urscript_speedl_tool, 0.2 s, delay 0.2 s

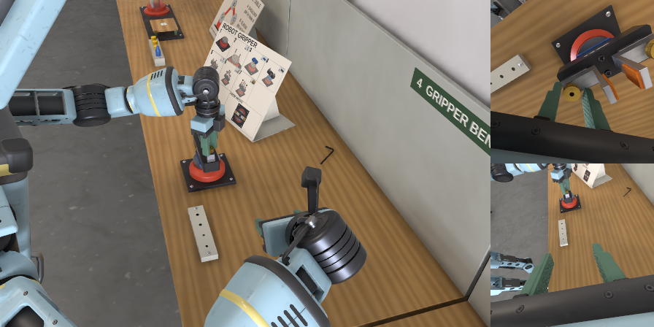R 62 569 549, -23 58 78, 96 -1 29, 60. L -97 793 1056, 0 100 0, 45 0 89, 32. Base. Camera 938, 0 63 78, 100 -1 0

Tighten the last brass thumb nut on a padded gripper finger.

speedl(in_tool([0.000, 0.000, 0.000, 0.00, 0.00, 0.00]), a=5) # right
rq_move(116) # right
speedl(in_tool([0.000, 0.000, 0.000, 0.00, 0.00, -0.02]), a=5) # left
rq_move(180) # left
set_base([0.000, 0.000, 0.00])
